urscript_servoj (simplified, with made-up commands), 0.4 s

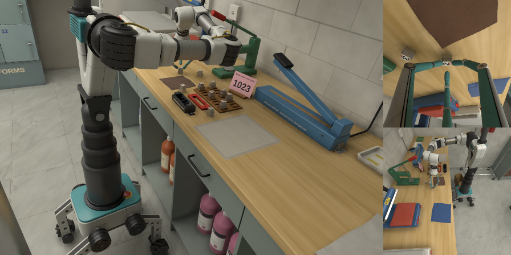R joints 88 6 -80 86 -105 79 140, 524 229 904, 19 31 -93, -50 85 18, 28, tips 0 -20 199, 18 10 199, -18 10 199. Torso joints 290. Base. Camera -205 -943 1424, 49 68 -55, 84 -54 8
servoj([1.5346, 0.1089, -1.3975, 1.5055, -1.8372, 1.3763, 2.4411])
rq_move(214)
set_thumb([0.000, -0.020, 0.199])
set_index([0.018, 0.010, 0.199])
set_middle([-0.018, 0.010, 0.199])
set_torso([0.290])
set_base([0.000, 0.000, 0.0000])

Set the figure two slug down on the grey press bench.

servoj([1.5271, 0.1103, -1.4030, 1.5087, -1.8471, 1.3702, 2.4505])
rq_move(253)
set_thumb([0.000, -0.012, 0.197])
set_index([0.008, 0.005, 0.196])
set_middle([-0.008, 0.005, 0.196])
